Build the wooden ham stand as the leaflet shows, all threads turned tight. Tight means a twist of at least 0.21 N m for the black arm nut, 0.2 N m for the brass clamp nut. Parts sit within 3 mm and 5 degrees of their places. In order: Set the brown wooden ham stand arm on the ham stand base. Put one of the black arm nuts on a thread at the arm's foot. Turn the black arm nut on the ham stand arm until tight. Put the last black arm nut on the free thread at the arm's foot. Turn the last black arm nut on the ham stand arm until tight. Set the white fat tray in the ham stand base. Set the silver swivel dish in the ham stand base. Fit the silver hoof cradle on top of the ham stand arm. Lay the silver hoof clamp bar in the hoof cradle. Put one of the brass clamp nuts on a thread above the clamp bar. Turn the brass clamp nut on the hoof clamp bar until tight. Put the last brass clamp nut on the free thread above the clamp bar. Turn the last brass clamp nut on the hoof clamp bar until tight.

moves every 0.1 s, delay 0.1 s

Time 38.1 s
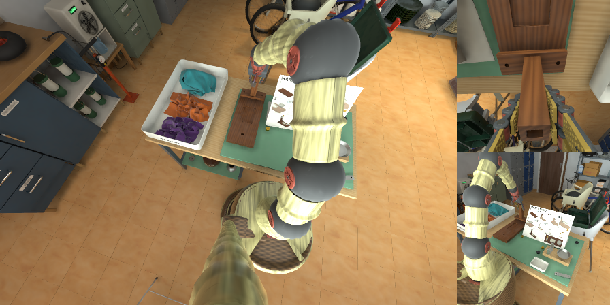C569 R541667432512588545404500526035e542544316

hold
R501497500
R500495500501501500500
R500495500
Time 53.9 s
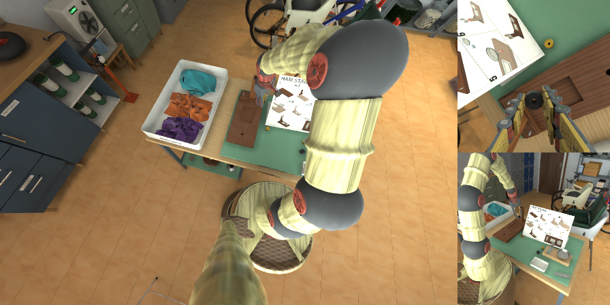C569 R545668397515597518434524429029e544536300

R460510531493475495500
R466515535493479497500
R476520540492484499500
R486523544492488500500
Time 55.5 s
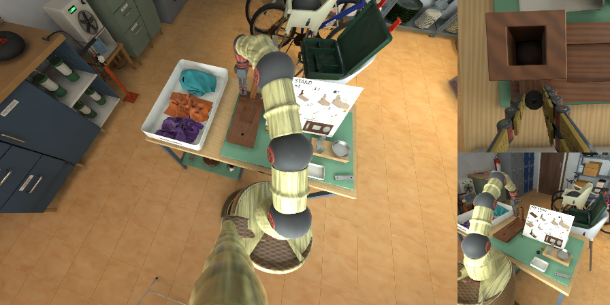C569 R526689435514599496474500403029e533577342

R504498500
hold
R501499498
hold
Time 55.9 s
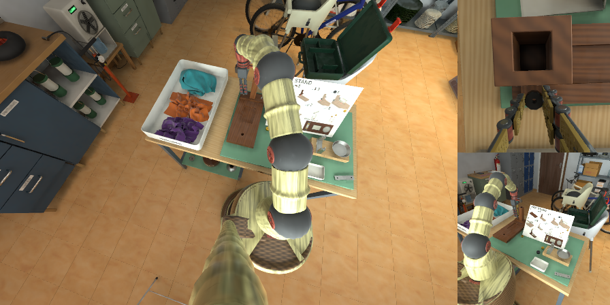C569 R527689436514599496474500403029e533577343

hold
R501499499
R501501499
R501503499
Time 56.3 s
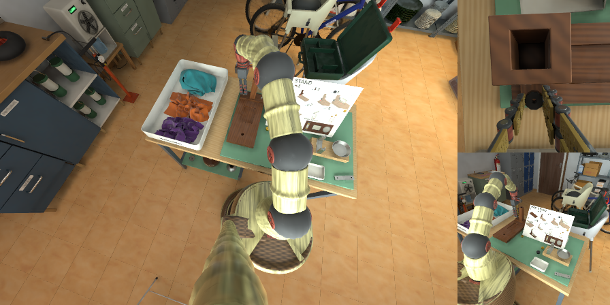C569 R527690436514599496474500403029e533577343

R501504498
R501504498
R501503498
R502503499
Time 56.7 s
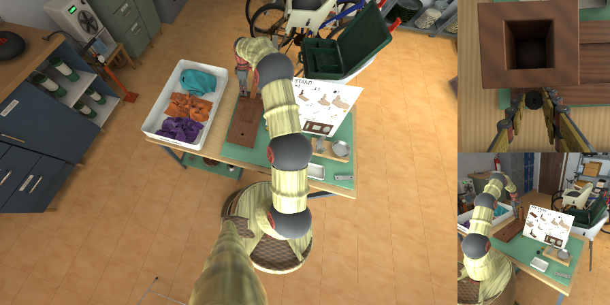C569 R527692436513599496474500403029e533578343

R501503499
R501503499
R502503499
R501505499
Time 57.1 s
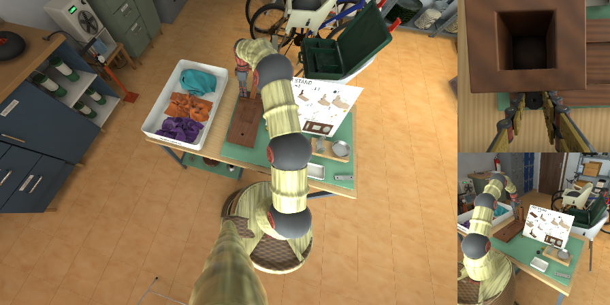C569 R527694436513599496474500403029e533579344

R501507499
R501499499
hold
hold
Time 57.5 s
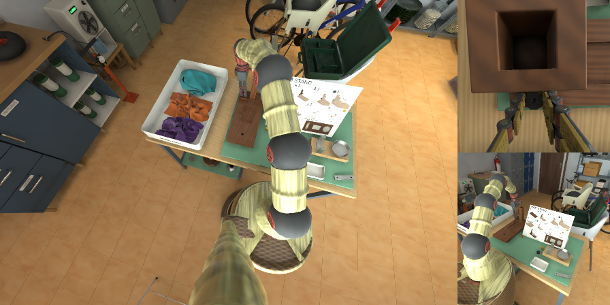C569 R526694436513599496474500403029e533580345

hold
hold
hold
R501498498
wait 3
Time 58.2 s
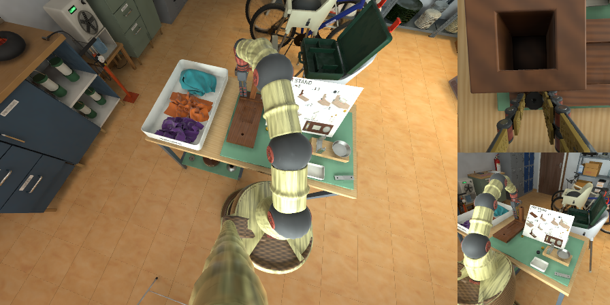C569 R527694436513599496474500403029e533579344

R501498499502515500508
R501499499504531499500
R501499499506543498500
R501499499508551497500
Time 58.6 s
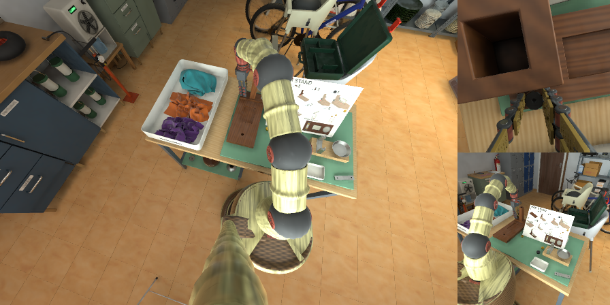C569 R526694436513599495453502412029e533580344

R501499499509555497500
R501499499509556498500
R501499500508557498500
R501498500508557498500
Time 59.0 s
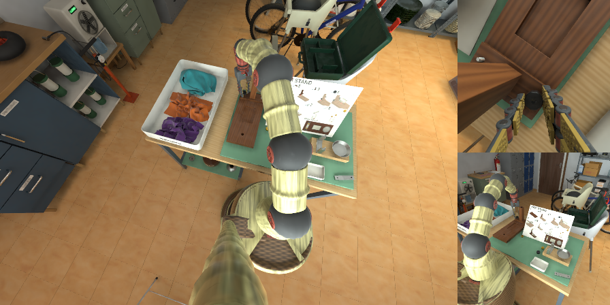C569 R526694436513599496404512473030e533579344

R501498500508556497500
R501498500508556497500
R501498500508557497500
R501498500508557498500
